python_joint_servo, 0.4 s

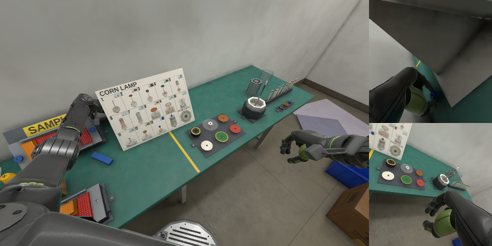R joints 66 81 -66 136 62 -66 47, 392 -266 205, 0 0 -100, 98 22 0, 16, tips 15 32 124, 23 62 125, 6 63 126, -10 40 66, -22 39 59. L joints 44 40 -10 37 73 -66 -92, 582 499 17, 23 16 -96, -62 78 -2, 10, tips 15 -29 124, 16 -62 125, 7 -45 62, -10 -43 56, -22 -42 50. Torso joints 452. Base. Head 12 48. Camera 100 17 615, 65 14 -75, 21 -98 0
right.servo_j([1.150, 1.417, -1.146, 2.380, 1.078, -1.147, 0.815])
right.gripper.move(0.016)
right.move_thumb(0.015, 0.032, 0.124)
right.move_index(0.023, 0.062, 0.125)
right.move_middle(0.006, 0.063, 0.126)
right.move_ring(-0.010, 0.040, 0.066)
right.move_little(-0.022, 0.039, 0.059)
left.servo_j([0.768, 0.704, -0.176, 0.654, 1.271, -1.151, -1.608])
left.gripper.move(0.010)
left.move_thumb(0.015, -0.029, 0.124)
left.move_index(0.016, -0.062, 0.125)
left.move_middle(0.007, -0.045, 0.062)
left.move_ring(-0.010, -0.043, 0.056)
left.move_little(-0.022, -0.042, 0.050)
torso.move(0.452)
base.move(0.000, 0.000, 0.000)
head.move(0.210, 0.839)

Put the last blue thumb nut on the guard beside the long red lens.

right.move_little(-0.021, 0.039, 0.059)
left.servo_j([0.760, 0.710, -0.174, 0.675, 1.271, -1.158, -1.592])
left.gripper.move(0.000)
left.move_thumb(0.016, -0.042, 0.120)
left.move_index(0.017, -0.050, 0.121)
left.move_ring(-0.011, -0.043, 0.056)
left.move_little(-0.021, -0.041, 0.051)
